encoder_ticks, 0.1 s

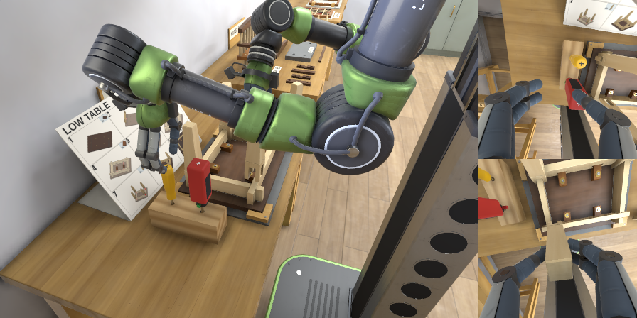R joints -32 -14 121 30 -83 129, 327 -8 1023, 0 -4 -100, -8 -100 4, 26, tips 0 -21 145, 12 22 146, -12 22 147. L joints 7 2 107 42 -109 96, 463 201 1032, 0 0 -100, -1 -100 0, 45, tips 0 32 145, 12 -31 147, -12 -31 147. Torso joints 816. Base. Camera 158 624 1413, 26 -75 -61, -95 -33 0
1682,1886,3428,2385,1106,3521,26,0,-21,145,12,22,146,-12,22,147,2132,2066,3264,2526,807,3142,45,0,32,145,12,-31,147,-12,-31,147,816,0,0,2048

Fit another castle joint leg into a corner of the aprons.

1645,1905,3390,2396,1118,3503,11,0,-3,138,12,6,141,-12,6,142,2132,2065,3265,2527,807,3142,46,0,31,145,12,-31,146,-12,-31,147,816,0,0,2048
